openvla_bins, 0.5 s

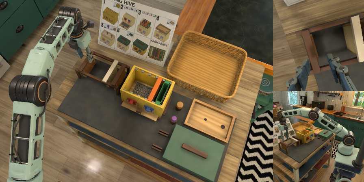R -254 -171 1131, 1 42 91, 90 39 -19, 44. Base. Camera 1131, 0 -42 -91

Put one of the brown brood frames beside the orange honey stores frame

117 124 133 128 128 128 81 128 128 128
